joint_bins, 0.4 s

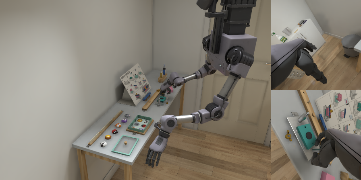R joints -26 29 103 -1 -56 22, 302 -489 48, -22 -29 -93, 97 -19 -17, 10, tips 15 28 109, 22 63 108, 5 43 74, -11 40 66, -27 38 59. L joints 22 10 69 -15 -62 44, 591 424 117, 2 0 -100, -74 -67 -1, 96, tips 15 12 123, 26 -105 124, 5 -106 125, -16 -106 122, -40 -102 103. Torso joints 648. Base. Camera 813 1446 1048, -10 -90 -43, -99 12 -2

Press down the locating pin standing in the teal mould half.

125 134 136 131 123 131 39 128 128 128 129 130 129 128 128 128 128 128 128 128 128 128 128 127 127 128 128 128 255 128 128 128 128 128 128 128 128 128 128 128 128 128 128 128 128 128 128 128
